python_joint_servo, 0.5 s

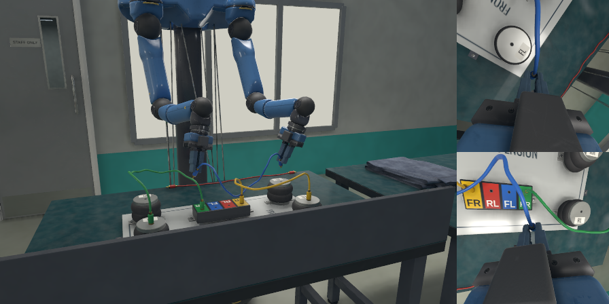R joints -19 10 93 -17 -90 3, 541 -127 169, 29 -21 -93, 20 -94 27, 13. L joints 11 17 81 20 -107 -70, 513 230 162, -10 -35 -93, -88 -41 25, 13. Torso joints 811. Base. Camera 1607 -362 499, -92 31 -24, 32 95 -1
right.servo_j([-0.328, 0.175, 1.616, -0.293, -1.570, 0.049])
right.gripper.move(0.013)
left.servo_j([0.197, 0.305, 1.415, 0.341, -1.876, -1.215])
left.gripper.move(0.013)
torso.move(0.811)
base.move(0.000, 0.000, 0.000)

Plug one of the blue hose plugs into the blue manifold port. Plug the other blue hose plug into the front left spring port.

right.servo_j([-0.369, 0.236, 1.383, -0.333, -1.185, 0.433])
right.gripper.move(0.000)
left.servo_j([0.239, 0.336, 1.304, 0.569, -1.660, -1.358])
left.gripper.move(0.000)
